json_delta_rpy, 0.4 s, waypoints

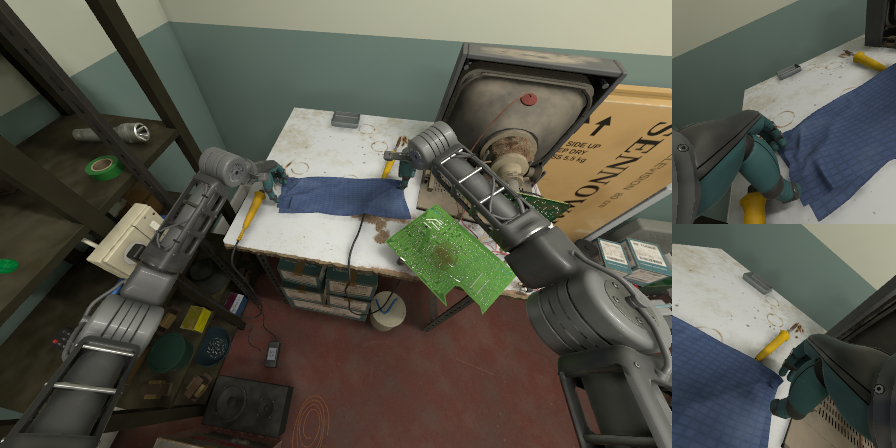R 764 -113 817, -1 0 -100, 100 -3 -1, 37, tips 15 21 124, 21 72 125, 4 73 125, -12 73 122. L 710 252 777, 4 -21 -98, -100 4 -5, 59, tips 15 -11 124, 21 -84 125, 4 -86 125, -13 -87 122. Base. Head 8 55. Camera 231 10 1320, 57 8 -82, 14 -99 0

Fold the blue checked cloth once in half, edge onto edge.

{"right": {"position": {"x": 0.4, "y": -0.5, "z": 0.3}, "thumb": {"thumb_x": -0.1, "thumb_y": 0.1, "thumb_z": 0.0}, "index": {"index_x": 0.0, "index_y": -0.4, "index_z": 0.0}, "middle": {"middle_x": -0.1, "middle_y": -0.3, "middle_z": 0.3}, "ring": {"ring_x": -0.3, "ring_y": 0.0, "ring_z": 0.0}}, "left": {"position": {"x": 0.3, "y": -0.1, "z": 0.3}, "rotation": {"roll": -0.8, "pitch": -0.1, "yaw": -0.2}, "grip": 0.66, "thumb": {"thumb_x": 0.0, "thumb_y": 3.1, "thumb_z": 0.0}, "index": {"index_x": 0.0, "index_y": -1.5, "index_z": 0.0}, "middle": {"middle_x": 0.0, "middle_y": 0.7, "middle_z": -0.1}, "ring": {"ring_x": 0.0, "ring_y": 0.5, "ring_z": 0.0}}, "base": {"forward": 0.0, "left": -0.1, "turn_left": 0.0}, "head": {"pan": 0.1, "tilt": 0.0}}
